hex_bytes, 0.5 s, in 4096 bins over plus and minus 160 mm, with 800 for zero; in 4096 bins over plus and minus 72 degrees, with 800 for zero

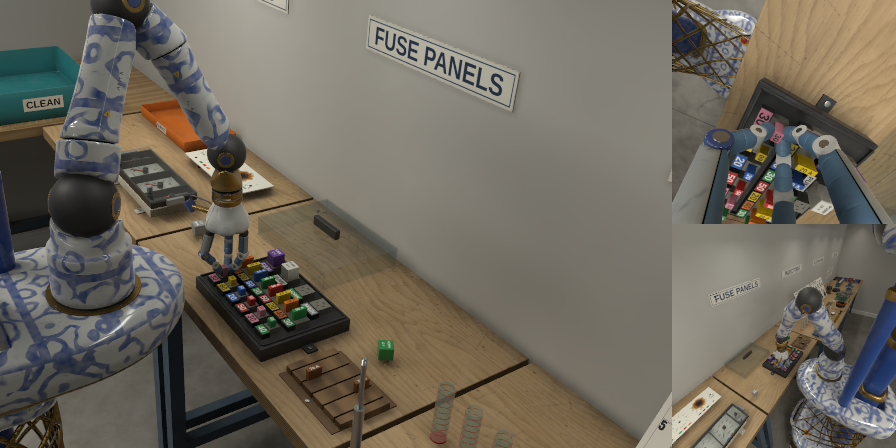R -169 812 1294, 1 100 0, 83 0 56, 4, tips 0 -20 145, 5 2 147, -4 2 147. Base. Camera 874, 3 48 88, 100 -7 0

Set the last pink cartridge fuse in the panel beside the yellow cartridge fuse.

8047FF7FE800800800E4A8007068789188A08FF6C88AE912800800800
